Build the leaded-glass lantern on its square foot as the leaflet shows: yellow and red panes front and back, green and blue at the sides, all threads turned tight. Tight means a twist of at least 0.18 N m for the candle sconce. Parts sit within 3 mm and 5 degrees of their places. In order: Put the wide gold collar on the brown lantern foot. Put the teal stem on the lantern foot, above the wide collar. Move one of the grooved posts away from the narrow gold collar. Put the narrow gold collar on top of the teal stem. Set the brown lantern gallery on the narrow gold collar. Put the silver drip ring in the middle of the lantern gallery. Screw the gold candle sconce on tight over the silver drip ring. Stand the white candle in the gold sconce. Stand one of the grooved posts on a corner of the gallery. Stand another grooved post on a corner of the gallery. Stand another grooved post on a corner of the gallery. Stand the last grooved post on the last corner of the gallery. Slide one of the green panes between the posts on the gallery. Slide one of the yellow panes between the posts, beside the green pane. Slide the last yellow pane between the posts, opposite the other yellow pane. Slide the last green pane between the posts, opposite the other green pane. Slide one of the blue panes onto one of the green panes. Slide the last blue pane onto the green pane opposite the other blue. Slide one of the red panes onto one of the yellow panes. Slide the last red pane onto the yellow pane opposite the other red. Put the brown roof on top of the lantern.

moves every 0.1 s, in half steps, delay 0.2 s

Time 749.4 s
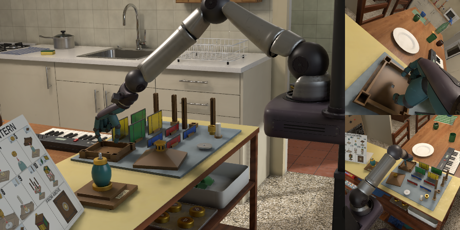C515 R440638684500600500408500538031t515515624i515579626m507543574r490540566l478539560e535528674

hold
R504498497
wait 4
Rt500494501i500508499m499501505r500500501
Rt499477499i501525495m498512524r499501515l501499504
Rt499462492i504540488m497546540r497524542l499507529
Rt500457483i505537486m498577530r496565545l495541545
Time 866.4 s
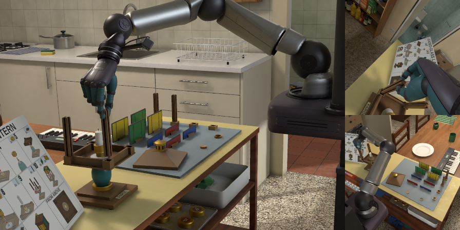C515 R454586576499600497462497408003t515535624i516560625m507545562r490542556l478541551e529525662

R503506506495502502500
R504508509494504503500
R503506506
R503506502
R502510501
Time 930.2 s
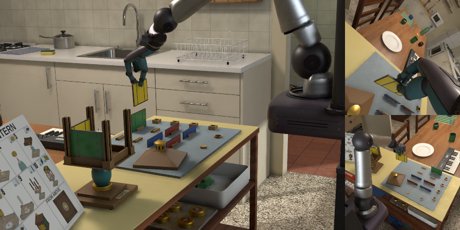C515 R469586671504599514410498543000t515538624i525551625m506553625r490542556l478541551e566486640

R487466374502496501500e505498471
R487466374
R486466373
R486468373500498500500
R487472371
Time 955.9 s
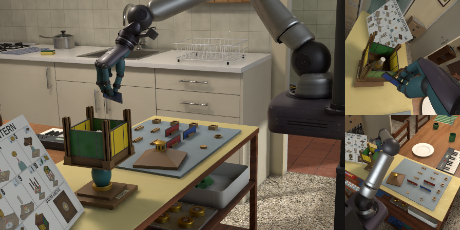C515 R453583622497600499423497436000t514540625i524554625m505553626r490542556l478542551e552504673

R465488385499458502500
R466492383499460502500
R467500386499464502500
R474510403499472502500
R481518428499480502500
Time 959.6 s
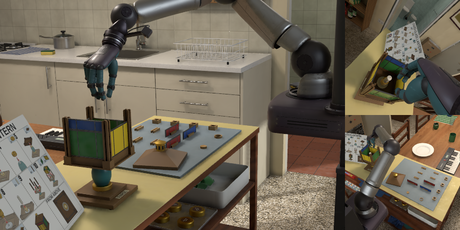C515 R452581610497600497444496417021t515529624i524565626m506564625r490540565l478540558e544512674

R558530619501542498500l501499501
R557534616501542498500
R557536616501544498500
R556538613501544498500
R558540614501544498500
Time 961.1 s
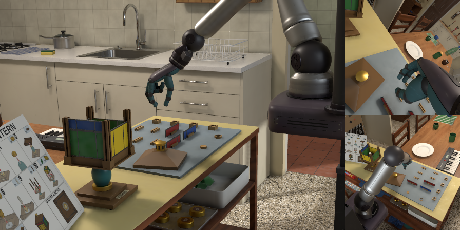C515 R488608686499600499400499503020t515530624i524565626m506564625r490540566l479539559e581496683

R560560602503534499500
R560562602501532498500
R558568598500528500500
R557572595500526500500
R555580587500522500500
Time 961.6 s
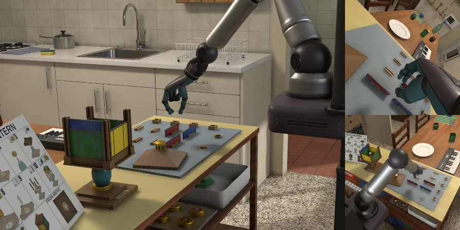C515 R501621710500600500404500530020t515530624i524565626m506564625r490540566l479539559e581500689

R549582577501520498500
R534578551
R519566527503506499500
R508542507502502501500
hold
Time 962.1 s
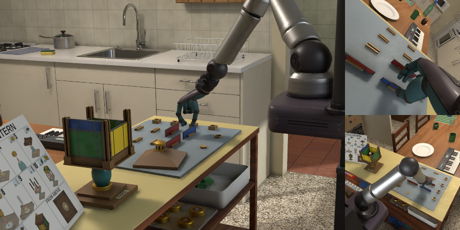C515 R512639728501600499411501545020t515530624i524565626m506564625r490540566l479539559e582513701

hold
R501498498
hold
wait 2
R499498497
hold
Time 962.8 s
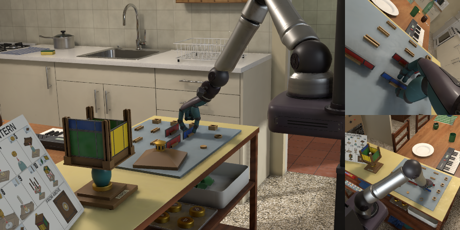C515 R513644730500600500411500546020t515530624i524565626m506564625r490540566l479539559e580517704

R499498497
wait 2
Rt500505500i500493499m500495500
hold
Rt500505500i500494500
Rt500505500i500496500m500495500
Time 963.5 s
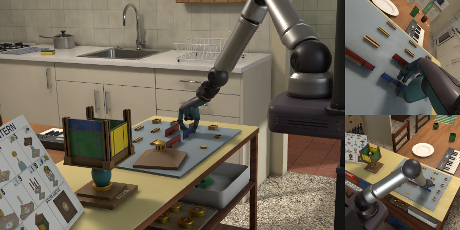C515 R512644729500600500411500546015t515532624i524561625m506562625r490540566l479539559e580517704

Rt500504500i500496500m500495500
Rt500504500i500495500m500495500
Rt500505500i500495500m500495500
Rt500500499m500495500
Rt501507498i499497499m500498499r500500499
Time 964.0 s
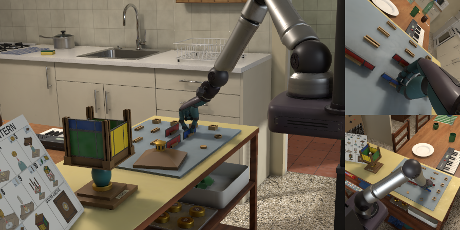C515 R512644729500600500411500546003t515537625i524555626m506555625r490540566l479539559e580517704

Rt501513495i498495497m500496497r500500497l500500498
Rt502519493i498493497m500494496
Ri498493497r500500497l501500497
Ri498491497m499492496r500500497
Rr500500497l501501497
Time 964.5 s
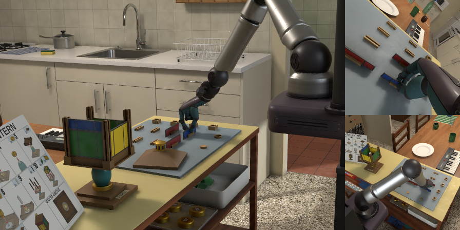C515 R512644729500600500411500546000t515540624i524554625m507554625r490540564l479539558e580517704

R500486496r500500497
R498464492r500500497l500500498
R491436479500496500500l500500498
R482414463500490500500r500501497l500500498
R470402442500484500500
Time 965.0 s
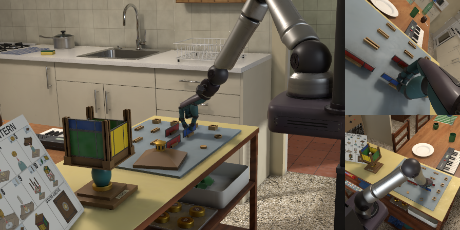C515 R512641729500600500411500546000t515540624i524553626m506554625r491540559l479540554e580515702

R461402426500478500500
R454410413500472500500r499501499l500501499
R451418407500466500500
R449424403499462502500
R448430400499460502500r500501499l500501499
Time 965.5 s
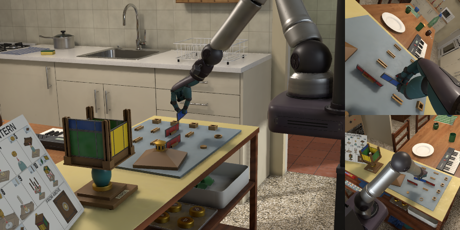C515 R504621714500600500405500532000t515540624i524553626m506554625r490541557l479540552e584501691

R449436398499458502500
R450440397499456502500
R449446398499456502500
R451450402499454502500
R452454405499454502500
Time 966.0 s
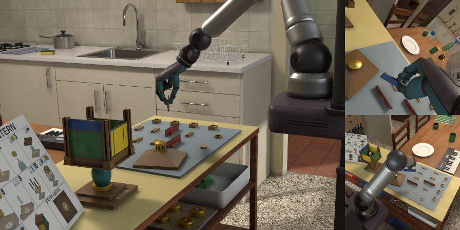C515 R492606692499600500400499500000t515540624i524553626m506554625r490542556l478542551e587497687

R454456406499454502500
R454458406499456502500
R454460406499456502500
R454462406499456502500
R454462406499454502500
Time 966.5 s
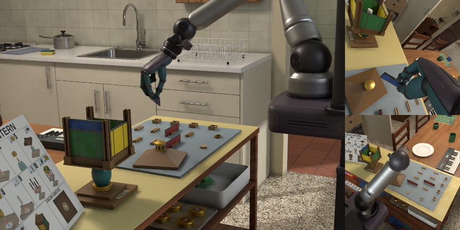C515 R481596671499600500406499466000t515540624i524553626m506554625r490542556l478542551e584500689

R455464404499454502500
R454466401499454502500
R453468399496456503500
R452468396496456503500
R452470393497456501500
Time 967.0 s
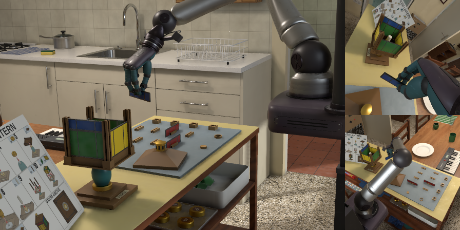C515 R471588649498600499424498435000t515540624i524553626m506554625r490542556l478542551e572506691

R447470389499456502500
R448474384499458502500
R446478383499460502500e401548452
R453488394499466502500e409548450
R462500412499474502500
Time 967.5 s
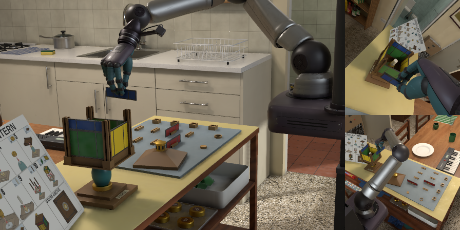C515 R459582624498600497450496414000t515540624i524553626m506554625r490542556l478542551e553514686

R477508442499484502500
R490506472
hold
hold
hold
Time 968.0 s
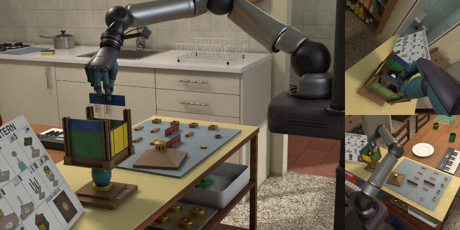C515 R452583609498600496464496407000t515540624i524553626m506554625r490542556l478542551e539522677

hold
hold
Rt502515495i497491496r500501500
R505498503
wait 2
R503496502
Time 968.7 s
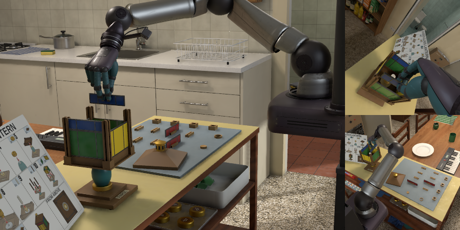C515 R452583609498600496464495407000t515539624i523553625m506554625r490543556l478542551e539522678

hold
hold
R503504504497504501500
R504508505496506500500
R504510505
R503506504497502501500
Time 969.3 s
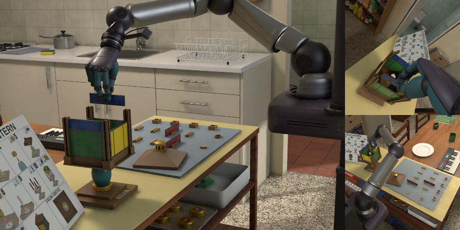C515 R452583610498600495463495407000t515539624i523553625m506554625r490543556l478542551e539522678

R502508501
R503512502
R503516502
R503520502
R503526499
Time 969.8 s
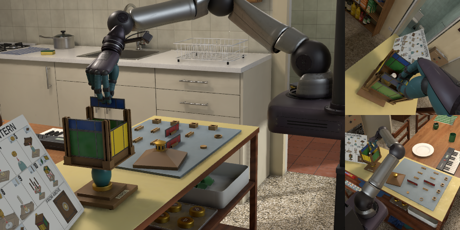C515 R452586610498600494461493408000t515539624i523553625m506554625r490543556l478542551e539523679

R503532499
R504532500
R503524502
R503512502
hold
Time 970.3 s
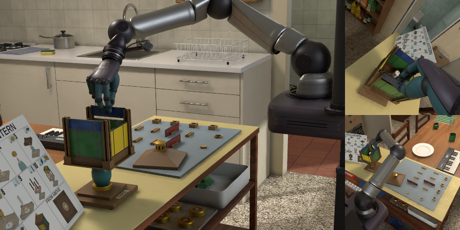C515 R452592610498600494461493408000t515539624i523553625m506554625r490543556l478542551e538525680

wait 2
Rt501508497i499496498m500496498
Rt501500500i500499500m500499500
Rt500498500i500502500m500502500
R503492502t500496500i500504500m500504500
R504470505500502500500t500491500i501510500m500510500r500499502l500499501
R508448514500506500500t500491500i500510500m500509500r500500504l501497503
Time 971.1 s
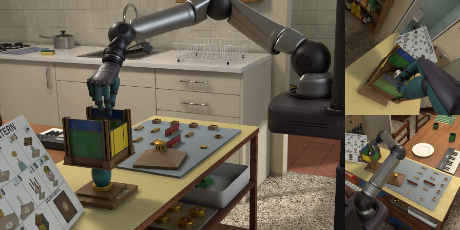C515 R452593610497600494461493408003t515537624i523555626m506555625r490543556l478542551e538526680

R526448544500518500500t500494500i500506500r500499503l500498505
R542466576502530501500t500498500m500502500r500498506
R550492599503540499500r500498505l500500502
R550512599501544498500l500501503e585452536
R548526591501546498500r500500502e577458527
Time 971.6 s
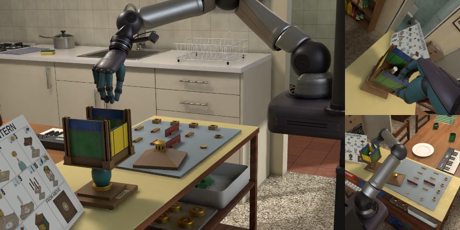C515 R456585619496600495450494414021t515529624i523564625m506564625r490541562l478539556e545519683

R547530585501546498500r500500502
R544532582501546498500l501500501
R541534578501546498500
R541536575501546498500
R539536574503546499500l500499501
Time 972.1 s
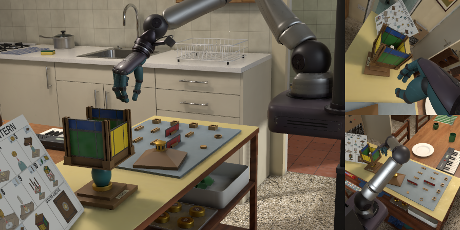C515 R466591639496600496423495436021t515529624i523564625m506564625r490540566l478540558e563508688

R539538574503546499500
R540538572501546498500
R540540572501546498500
R540542572501546498500
R540546572502546497500
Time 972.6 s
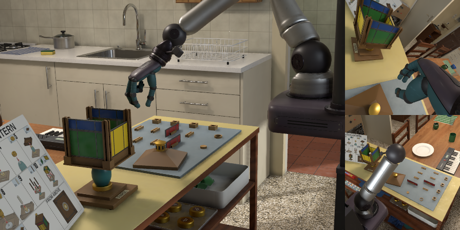C515 R474600656497600498406496467021t515529624i523564625m506564625r490540566l479539559e572499683

R540548572502546497500
R541550575501546498500
R541552578501546498500
R544560582501546498500
R545566584501546498500
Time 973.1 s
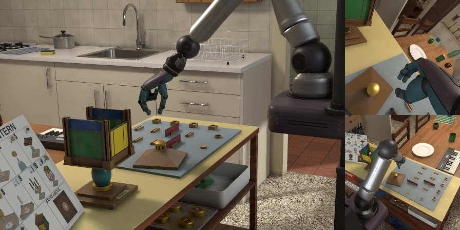C515 R483611672498600499400498503021t515529624i523564625m506564625r490540566l478539559e570494674

R547574588501544498500
R549582589501542498500
R546592582501536498500
R541598571501530498500
R528592548501518498500
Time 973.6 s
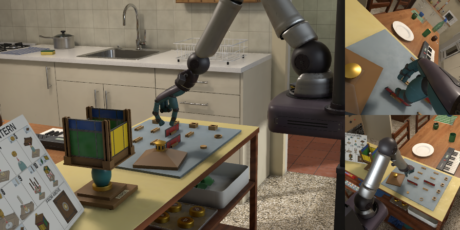C515 R492627691499600499407500536021t515529624i523564625m506564625r490540566l478539559e561497672

R516576525501510498500
R507546508
hold
hold
hold
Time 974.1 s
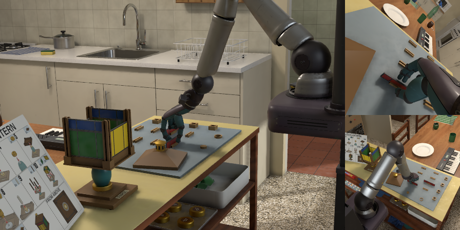C515 R497644700501600499411501546021t515529624i523564625m506564625r490540566l478539559e551509679

hold
hold
R500498500
hold
hold
R501498498
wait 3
Rt500505500i500495500m500495500
hold
Rt500505500i500495500m500495500
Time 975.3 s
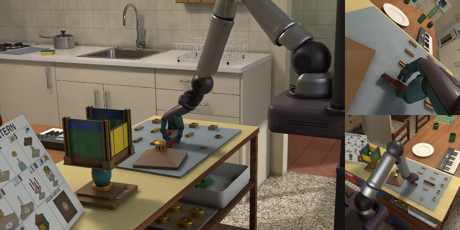C515 R496644699501600500411501546021t515529624i523564625m506564625r490540566l478539559e550509678

Rt500505500i500494500m500495500
Rt500505500i500495500m500495500
Rt500505500i500494500m500495500
Rt500505500i500494500m500494500
Rt500501499i500497499m500499499
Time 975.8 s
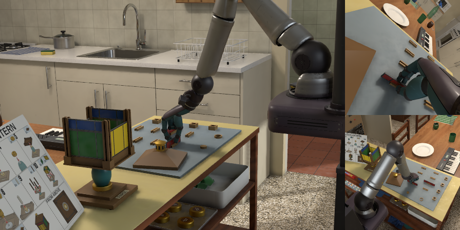C515 R496644699501600500411501546005t515536625i523556626m506557626r490540566l478539559e550509678

Rt501507497i499496498m500497498r500500499
Rt501514494i498494496m499495496r500500497l501500497
Rt502519492i498494496m499493496
R503500499t502518494r500500497
Ri498491496m500492497r500500497l501501497
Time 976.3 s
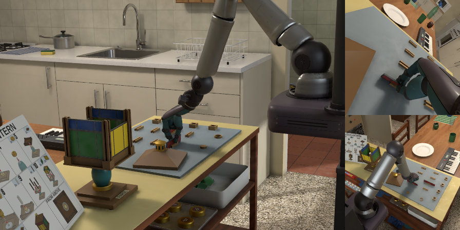C515 R496644699500600500411501547000t515538624i524553626m506553625r490540565l479539559e550509678

hold
R501486498r500500497
R501462498i498490496r500500497l500500498
R496430491
R490400481
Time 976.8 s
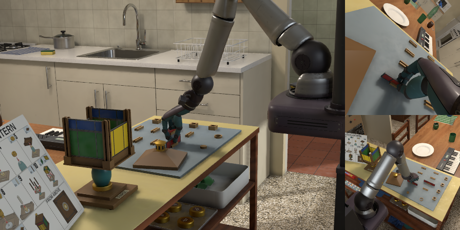C515 R496644699501600500411501546000t515540624i523554626m507554625r491540560l479540554e550509678

R480384466m499491495r499501498l500501498
R470380451502498501500
R461386438
R453394428
R446402420499498502500m499492496r500502499l500501500
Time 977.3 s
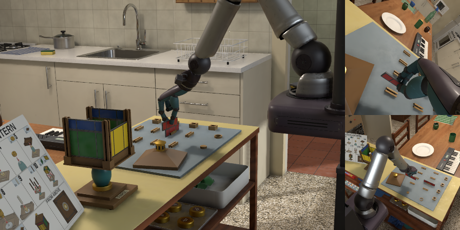C515 R493623694500600500411500546000t515540624i524554625m507553625r490541557l479541552e559495665

R441410412
R439420407499496502500
R438426402502496501500
R437434399502496501500
R434440397
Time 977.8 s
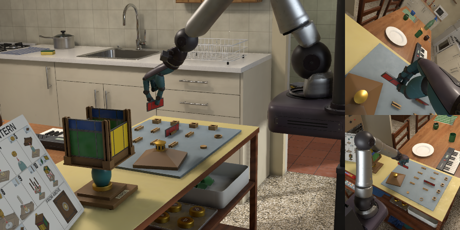C515 R481602676499600500411499545000t515540624i524554625m506553625r490543556l478542551e563487640

R432446396501496503500
R431450393
R431456393501496503500
R430460391
R430464391502496501500
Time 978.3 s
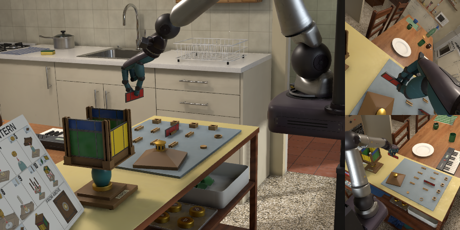C515 R466589653498600501409498542000t515540624i524554625m506553625r490543556l478542551e562488621

R429468390501496503500
R429472390501496503500
R429478390501496503500
R430484388501496503500
R430492388
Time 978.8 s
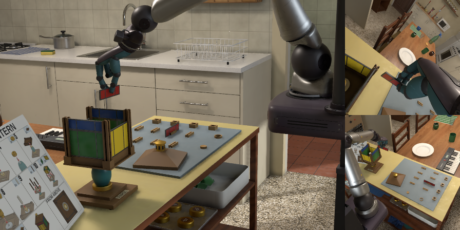C515 R449582628497600502408496540000t515540624i524554625m506553625r490543556l478542551e557494608

R437502399501498503500
R449514419
R467516448
R484510475
hold
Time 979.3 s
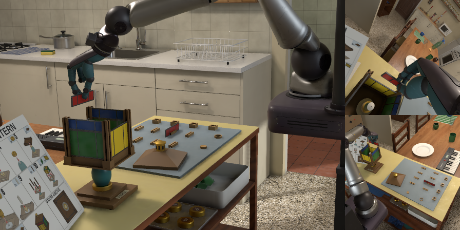C515 R434581605496600503408495538000t515540624i524554625m506553625r490543556l478542551e548505598

R503498499
hold
hold
hold
hold
R505496503
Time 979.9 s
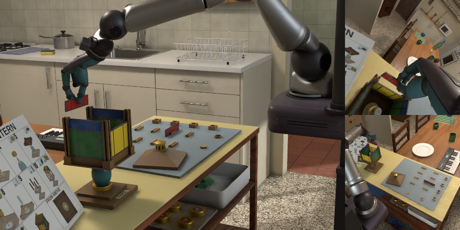C515 R432583601495600503408495538000t515540624i524554625m506553625r490543556l478542551e546508597

hold
hold
R503498502
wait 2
R504504500505498496500
R504508500508496490500
R503508499
R503506499
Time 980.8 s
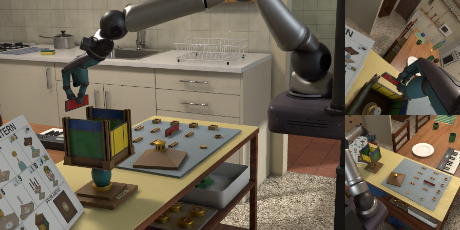C515 R432583602496600503408495538000t515540624i524554625m506553625r490543556l478542551e546508597

R503506499
R504510500
R504516500
R503520502
R502528501
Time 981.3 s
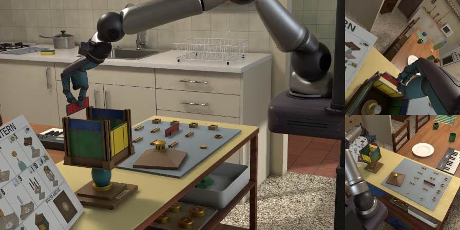C515 R432585602500600506407497536000t515540624i524554625m506553625r490543556l478542551e545510596

R503534502
R503532502
R504524500
R504512500m499491495
hold
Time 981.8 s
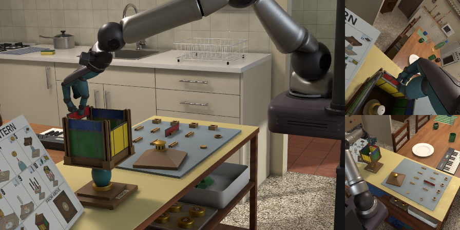C515 R432592602500600506407498536000t515540624i524554625m506553625r490543556l478542551e543512595

hold
Rt501513496i498492497m500493496
R502498501t501505499i499497499m500497499
Rt500499500i500501500m500501500
R503492502t500497500i500503500m500503500
R504472505t500495500i500505500m500505500
R508446514t500490500i501512500m500510500r500498503l500500502
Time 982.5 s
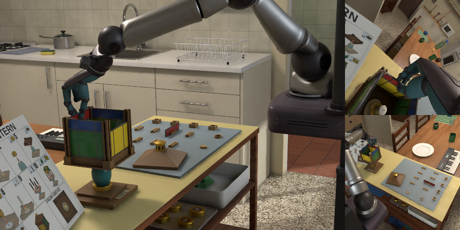C515 R432593602500600506407497536001t515538625i524554626m506554625r490543556l478542551e543513595

R522430542t500493500i500508500m500508500r500498506l500499503
R538432571r500498506l500499503
R550452599500502500500r500500503l501498506
R556476613r500500502
R558498619498504499500r500500502
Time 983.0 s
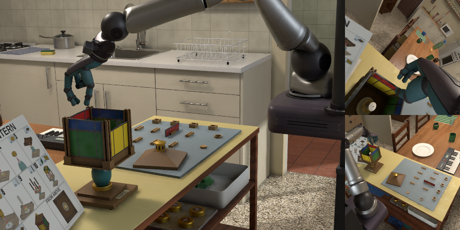C515 R435583608499600506407497536020t515530624i524565626m506564625r490540561l478541554e547506599

R559512620
R559520617r500500502l500500501
R559526617498502499500r500500502
R559530617498504499500r500500502
R559534617
